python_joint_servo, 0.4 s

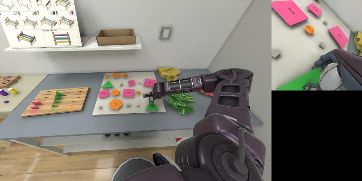R joints 96 75 -125 121 -131 61 -93, 402 -314 28, -20 10 -97, 88 -43 -22, 28, tips 13 16 104, 20 57 105, 5 58 105, -8 34 52, -18 33 47. Torso joints 637. Base. Head -28 47. Camera 120 -40 558, 60 -32 -73, -47 -88 0
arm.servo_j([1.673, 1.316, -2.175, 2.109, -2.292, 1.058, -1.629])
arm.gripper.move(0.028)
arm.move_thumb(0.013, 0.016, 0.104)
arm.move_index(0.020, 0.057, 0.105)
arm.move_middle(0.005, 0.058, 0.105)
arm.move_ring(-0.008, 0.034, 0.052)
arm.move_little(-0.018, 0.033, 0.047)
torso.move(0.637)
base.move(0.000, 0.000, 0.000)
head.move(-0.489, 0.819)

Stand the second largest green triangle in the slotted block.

arm.servo_j([1.682, 1.304, -2.172, 2.065, -2.160, 1.047, -1.716])
arm.gripper.move(0.004)
arm.move_thumb(0.014, 0.033, 0.101)
arm.move_index(0.019, 0.049, 0.103)
arm.move_middle(0.005, 0.050, 0.102)
arm.move_ring(-0.008, 0.034, 0.049)
arm.move_little(-0.018, 0.034, 0.044)
head.move(-0.491, 0.819)
